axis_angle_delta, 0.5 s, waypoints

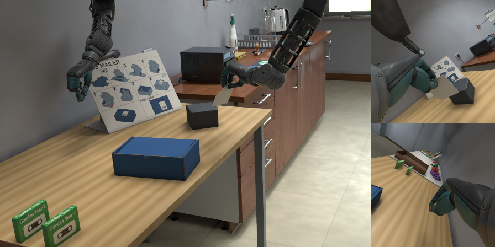R 356 -198 225, 25 1 -97, 97 0 25, 0, tips 14 41 123, 18 53 126, 6 44 68, -10 41 60. L -21 183 208, -22 -68 -69, 23 66 -72, 0, tips 15 -41 123, 21 -52 124, 4 -54 125, -12 -50 121. Base. Camera 1524 1014 644, -79 -53 -31, -54 84 -7

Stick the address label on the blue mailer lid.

right position: 0.0 0.0 0.0; rotation: -0.84 -0.34 -0.43 0.2; thumb: 0.1 0.4 -0.1; index: 0.0 -0.2 -0.1; middle: 0.0 0.0 0.0; ring: 0.0 0.0 0.0
left position: 0.0 0.0 0.0; thumb: 0.1 -0.5 -0.2; index: -0.1 0.5 -0.2; middle: 0.0 0.2 -0.1; ring: 0.0 0.0 0.0
base: 0.7 0.1 -17.1
